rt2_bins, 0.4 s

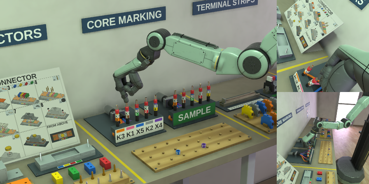R 754 273 156, 0 0 -100, 91 42 0, 0, tips 27 53 96, 23 57 149, 8 52 90, -14 48 80. Base. Camera -477 1261 804, 71 -60 -37, -66 -76 -3

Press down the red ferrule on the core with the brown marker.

0 128 127 112 128 128 128 255 128 128 128 128 128 128 128 128 128 128 128 128 128 128 128
